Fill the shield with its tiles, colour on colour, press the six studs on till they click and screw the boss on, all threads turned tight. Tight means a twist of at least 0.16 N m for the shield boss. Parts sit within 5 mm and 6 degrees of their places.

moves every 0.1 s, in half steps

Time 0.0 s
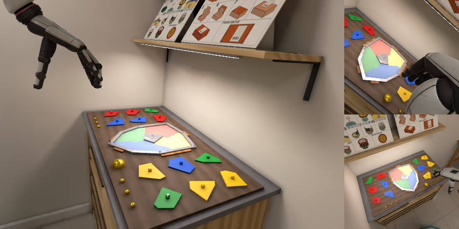C519 R419536414500600500583500555136t521485675i530648677m506649678r482650673l460647646e292464400

hold
Ri499500500m500497500
Ri497500500m500473498r500485502l500497502
Ri494500500m501438479r501441491l502469509
Ri493500499m502425446r502417458l509424494
Rm503448440r503433425l510416454
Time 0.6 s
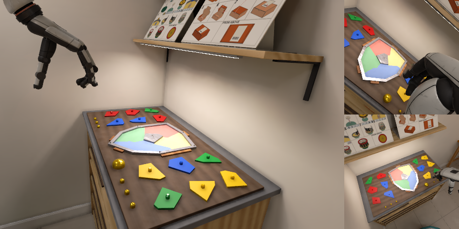C519 R419536414500600500583500555117t521484675i525648677m506597664r483604669l462624654e292464400

Rm502480460r502472437l506449436
Rr501496469l501488453
R500500500m500499491r501500493l500501482
Rr501500497l500502494
Rr500500498l501501496 B504500499
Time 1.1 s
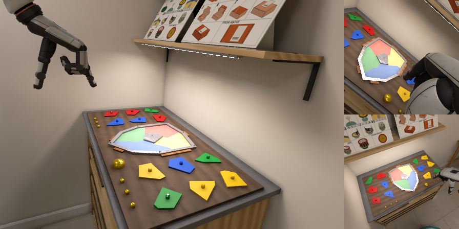C519 R419536414500600500583500555097t521484675i522643678m509562607r486557595l469555588e292464400

Rl501500497 B513499497
Rl501500498 B526498493
B539497490
B550497487
B557496485
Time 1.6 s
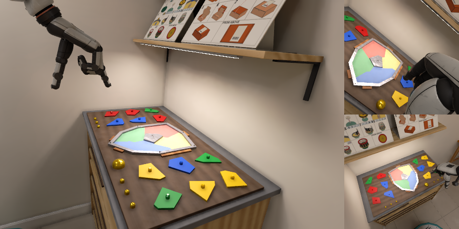C519 R434536418500600500585500553097t521484675i522643678m509562606r486557594l470555585e307464407

B561496484
B562496484
B560496485
B556496486
B549496487
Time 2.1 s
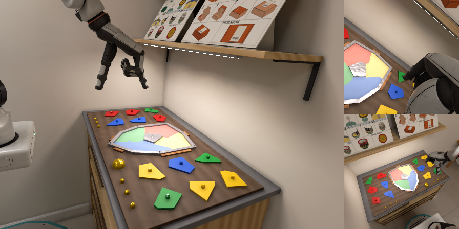C519 R465536425499600500588501548097t521484675i522643678m509562606r486557594l470555585e337464422

B540497489
B528498493
B515499496
hold
hold
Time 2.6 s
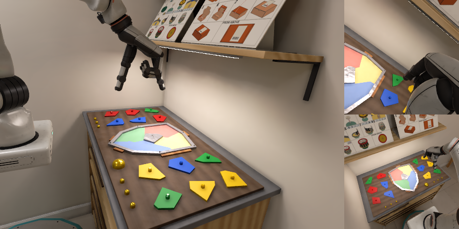C519 R477536427499600500589501545097t521484675i522643678m509562606r486557594l470555585e349464427

hold
hold
hold
hold
hold
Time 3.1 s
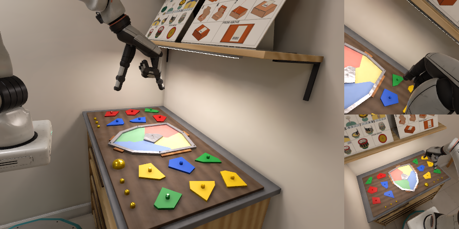C519 R476536427499600500589500545097t521484675i522643678m509562606r486557594l470555585e349464427

R498504499
R500516500e500516500
R500532500e500534500
R500546500e500544500
R498552499e500544500
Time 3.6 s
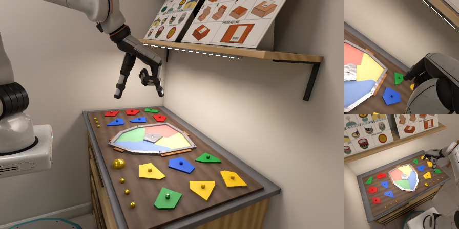C519 R477545427499600500589500545097t521484675i522643678m509562606r486557594l470555585e349470427

R498548499e500542500
R498540499e500540500
R500536500e500540500
R500530500e500540500
R499518502e498532499
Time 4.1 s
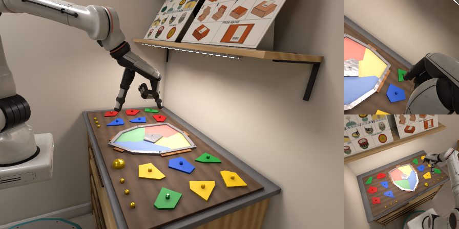C519 R476555427499600500589501545097t521484675i522643678m509562606r486557594l470555585e349482427

hold
R498496499
hold
hold
R501512498500502500500t500501500i500501500
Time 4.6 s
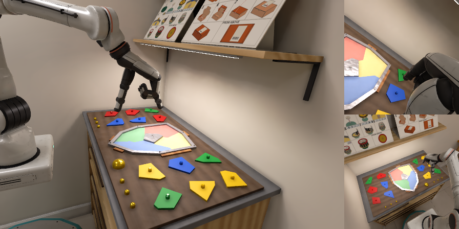C519 R476555427500600500589500545097t521484675i522643678m509562606r486557594l470555585e349483427

R503524495500506500500t500506501i500495500
R507540490500508500500t500511501i500490500
R509554487501512498500t500515501i500488500
R511570483501516498500t500513501i500489500
R512578481499518497500t500512500i500488500
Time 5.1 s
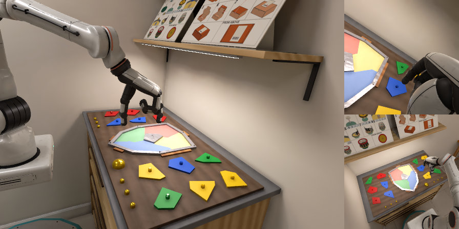C519 R479569424500600501594500535071t522502677i522627678m509562606r486557594l470555585e351483427

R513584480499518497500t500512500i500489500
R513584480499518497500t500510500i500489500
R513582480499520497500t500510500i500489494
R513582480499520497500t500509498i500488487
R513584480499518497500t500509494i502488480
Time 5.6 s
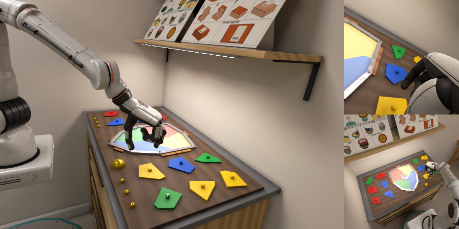C519 R483592418501600501598499518043t522520676i522606668m509562606r486557594l470555585e359483425

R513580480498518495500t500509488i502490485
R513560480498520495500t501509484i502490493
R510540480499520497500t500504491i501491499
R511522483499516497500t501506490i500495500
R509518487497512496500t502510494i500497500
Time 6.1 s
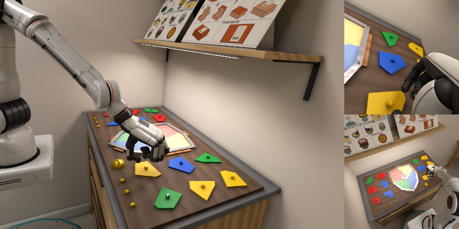C519 R487605413503600501600497502023t523532657i524593657m509562606r486557594l470555585e368484423

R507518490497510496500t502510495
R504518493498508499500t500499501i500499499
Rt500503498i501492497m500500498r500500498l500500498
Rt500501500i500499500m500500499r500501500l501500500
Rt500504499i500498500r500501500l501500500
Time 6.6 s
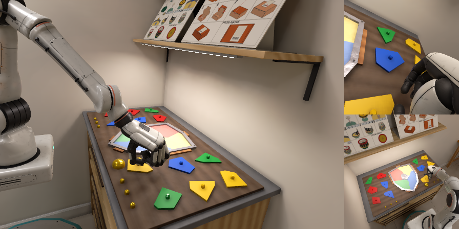C519 R488608412504600500600496497014t524539654i525589656m509561604r486557593l470556584e370484423

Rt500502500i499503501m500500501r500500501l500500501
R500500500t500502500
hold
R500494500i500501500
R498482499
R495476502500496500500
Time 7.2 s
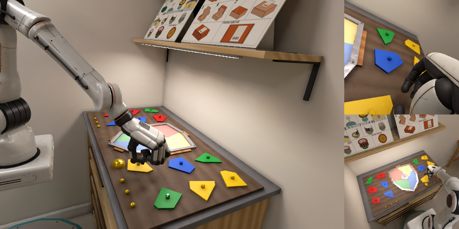C519 R488606412504600500600496498014t524541655i525591656m509561605r486557594l469556585e369484423

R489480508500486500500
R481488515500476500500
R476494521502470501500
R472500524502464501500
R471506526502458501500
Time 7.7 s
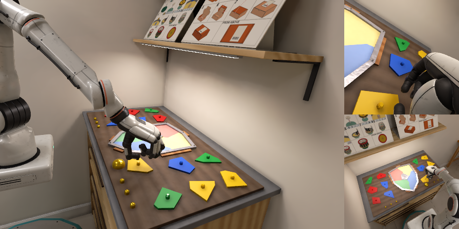C519 R482604417504600500597496525014t524541655i525591656m509561605r486557594l469556585e365483423

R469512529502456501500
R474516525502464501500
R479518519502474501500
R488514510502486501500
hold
